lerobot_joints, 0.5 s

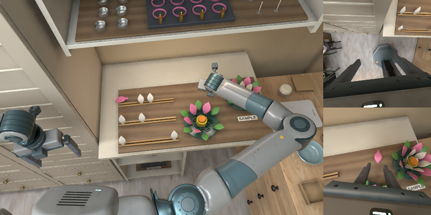R joints 100 79 -109 112 -118 69 70, 593 -555 105, 42 -22 -88, -49 -87 -2, 49. L joints 117 37 -78 137 -55 93 -77, 344 139 322, 0 0 -100, 0 -100 0, 128. Torso joints 722. Base. Camera -17 -174 1120, 50 -10 -86, -26 -97 -4
{"right_j1.pos": 100.1, "right_j2.pos": 78.7, "right_j3.pos": -108.6, "right_j4.pos": 112.3, "right_j5.pos": -118.1, "right_j6.pos": 68.6, "right_j7.pos": 70.5, "right_grip.pos": 38, "left_j1.pos": 117.1, "left_j2.pos": 37.2, "left_j3.pos": -78.1, "left_j4.pos": 136.8, "left_j5.pos": -54.6, "left_j6.pos": 92.7, "left_j7.pos": -77.2, "left_grip.pos": 100, "t1.pos": 721.6, "forward.pos": 0.0, "left.pos": 0.0, "turn_left.pos": 0.0}

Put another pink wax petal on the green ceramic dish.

{"right_j1.pos": 95.5, "right_j2.pos": 76.5, "right_j3.pos": -112.4, "right_j4.pos": 105.6, "right_j5.pos": -126.8, "right_j6.pos": 55.8, "right_j7.pos": 68.9, "right_grip.pos": 38, "left_j1.pos": 117.3, "left_j2.pos": 37.3, "left_j3.pos": -77.9, "left_j4.pos": 136.7, "left_j5.pos": -54.4, "left_j6.pos": 92.8, "left_j7.pos": -77.2, "left_grip.pos": 100, "t1.pos": 720.1, "forward.pos": 0.0, "left.pos": -0.1, "turn_left.pos": 0.0}
